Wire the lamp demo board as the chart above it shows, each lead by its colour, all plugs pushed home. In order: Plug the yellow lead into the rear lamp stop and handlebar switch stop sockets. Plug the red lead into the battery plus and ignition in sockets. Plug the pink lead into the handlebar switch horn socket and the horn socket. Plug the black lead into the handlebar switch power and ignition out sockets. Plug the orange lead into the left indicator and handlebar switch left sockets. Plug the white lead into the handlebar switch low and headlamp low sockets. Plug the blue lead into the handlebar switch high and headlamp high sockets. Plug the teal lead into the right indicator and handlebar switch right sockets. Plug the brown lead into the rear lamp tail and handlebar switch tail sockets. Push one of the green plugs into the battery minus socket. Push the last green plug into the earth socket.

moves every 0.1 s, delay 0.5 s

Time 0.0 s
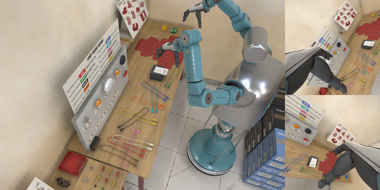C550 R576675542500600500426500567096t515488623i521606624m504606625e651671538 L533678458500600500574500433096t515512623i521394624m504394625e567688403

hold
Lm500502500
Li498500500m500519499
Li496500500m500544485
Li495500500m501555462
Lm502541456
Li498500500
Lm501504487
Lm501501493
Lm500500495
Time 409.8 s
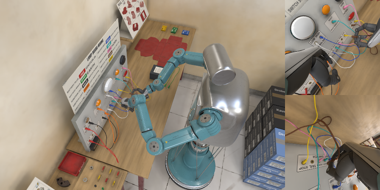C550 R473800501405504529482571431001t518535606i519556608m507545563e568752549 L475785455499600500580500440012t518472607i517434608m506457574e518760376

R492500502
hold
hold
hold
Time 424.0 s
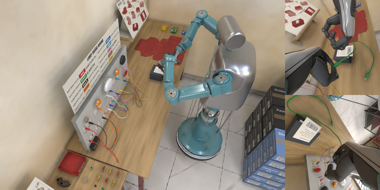C550 R541771563402517500512568428013t518527606i517567608m506543574e616723637 L535781546501600497533497406001t518465606i519444608m507456563e546749454

hold
hold
hold
hold
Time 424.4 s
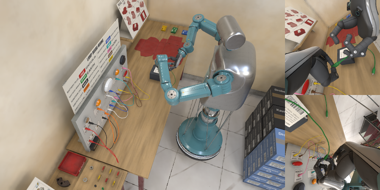C550 R543766547402501482514570430013t518527606i517567608m506543574e612728635 L530777545500600500520500402001t518465606i519444608m507456563e546748452

hold
R499501500 L500501500
hold
R500500499
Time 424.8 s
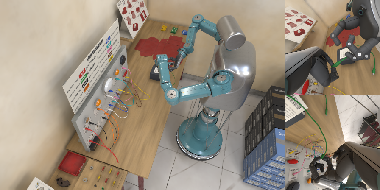C550 R543766546402500480514570431013t518527606i517567608m506543574e612728635 L530777545500600500520500402001t518465606i519444608m507456563e546747453

hold
hold
R493509499500500504500 Lt500494498i501508495m500499500
R485519497499500508500
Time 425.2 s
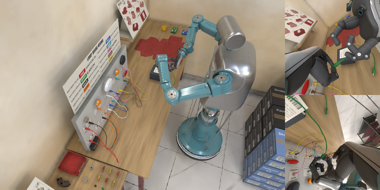C550 R543766546402500480514570431013t518527606i517567608m506543574e612728635 L530777545500600500520500402001t518465606i519444608m507456563e546748453

R482522496498499509500
R481519496498499508500
R483512496499500506500
R486506497
R492502499
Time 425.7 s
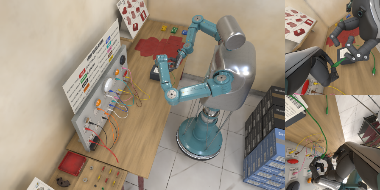C550 R541769546402496480512571430013t518527606i517567608m506543574e612735633 L530777545500600500520500402001t518466606i519444608m507455563e546748453

hold
R500500500 L500500500
hold
Rt500503500i500497500
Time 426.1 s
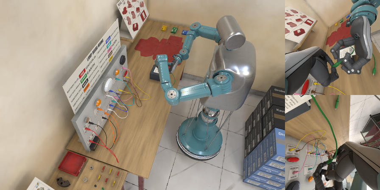C550 R533775544403486479505570429013t518527606i517567608m506543574e610744630 L530777545500600500520500402001t518466606i519444608m507455563e546748453

Rt500505500i501495500
hold
Ri501495500
Ri500495500
Rt500501500i500495500
Rt500502500i500495500
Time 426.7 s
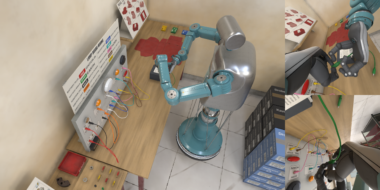C550 R531775544403486479505570429011t518528606i517565608m506543574e610744630 L530778545500600500520500402001t518466606i519444608m507455563e546748452

Rt500503500i501495500
Rt500502498i500497498
Rt501509495i502491494m500500497
Rt502516490i503485489
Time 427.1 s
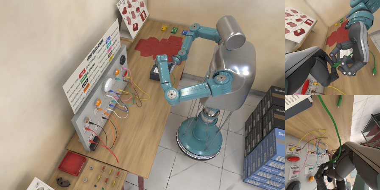C550 R532775544403486479505570429004t518532606i518559608m506543574e610744630 L530778545500600500520500402001t518466606i519444608m507455563e546748452

Rt503518490i504484489m500500497
Rt503519490i504482488m500500497
Rt502519490m500500497
Rm500500497
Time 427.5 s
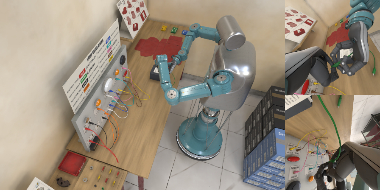C550 R532775544403486479505570429001t518534606i519556608m506543574e610744630 L530777545500600500520500402001t518466606i519444608m507455563e546748453

Ri504481487m500500497
hold
Rm500500497 Lt500496498i501506496
Lt500499500i500502499
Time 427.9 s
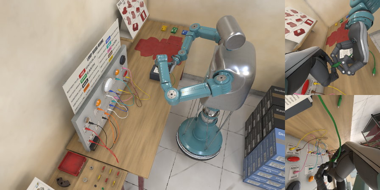C550 R532775544403486479505570429000t518535606i518557608m506543569e610744630 L530777545500600500520500402001t518466606i519444608m507455563e546748453

Lt500501500i500499500
Ri504481486m500501498 Lt500502500
L500500500t500502500i500498500
Lt500503500i499497500
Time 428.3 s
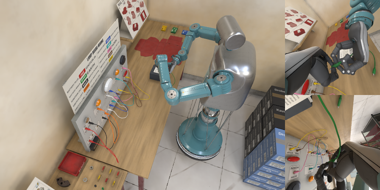C550 R532775544403486479505570429000t517535606i519557609m506543566e610744630 L530777545500600500520500402001t517466606i519444608m507455563e546748453

Lt500506501i499492500m500501502
Lt500505500i499492500m500501505
Lt500502500m500500506
Lm500500506
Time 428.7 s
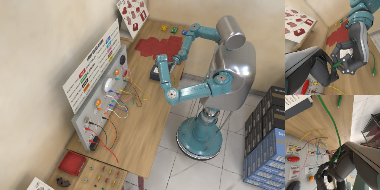C550 R531775544403486479505570429000t517535606i519557609m506544564e610744630 L530777545500600500520500402004t517467606i519443608m507455563e546748453

Lm500500506
L500499500m500501505
L500497500
L500487500
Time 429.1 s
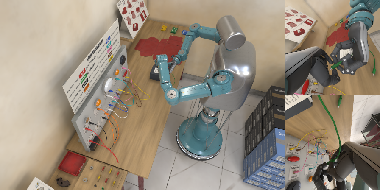C550 R532775544403486479505570429000t517535606i518557609m506544563e610744630 L530777545500600500520500402013t517473607i517435608m507456567e546748453

R502500501 L502477499
R513502504 L509482497499499500500
R522504509500500499500 L515494495499498500500
R517506525501504496500 L519508495500495500500
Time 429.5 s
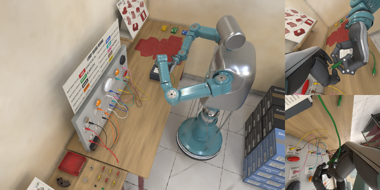C550 R532775544403486479505570429000t517535606i518557609m506544563e610744630 L530777545500600500520500402012t517472607i517434608m507456574e546747453

R505507541502508493500 L520520495500493500500
R493508550502512490500 L520532496500491499500
R485508554501514488500 L520541498500488499500
R483507554501515487500 L519548498500487500500
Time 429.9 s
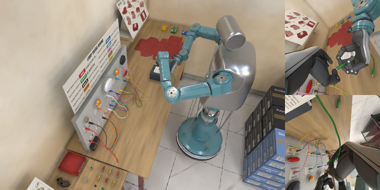C550 R536776546403487479505570429000t517535606i518557609m506544563e614745632 L533770544500600500522500402012t517472607i517434608m507456574e545745452

R484506551500515487500e500469504 L518550498500486500500e513527497
R486505542500513488500e497473501 L516551498500485500500
R489504532500510491500e497479500 L513551497500485500500
R494502518500506495500e498489499 L511548497500486500500
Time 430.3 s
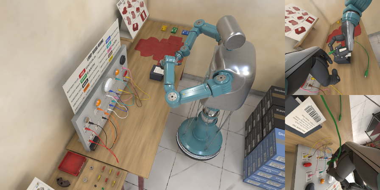C550 R535780566400500495504571430000t517535606i518556609m506544563e621737639 L542783542500600500535499406012t517472607i517434608m507456574e548753449

L510543498500487501500
L508534498500490501500
L506525498500493500500
L503513499
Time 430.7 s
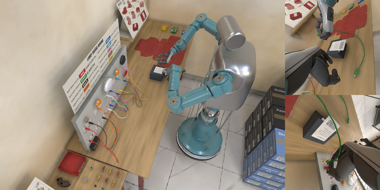C550 R529783586402517514502571429000t517535606i518556609m506544563e621726640 L549805541501600500555499416012t517472607i517434608m507456574e554765448

L501504500
R500500500
hold
hold
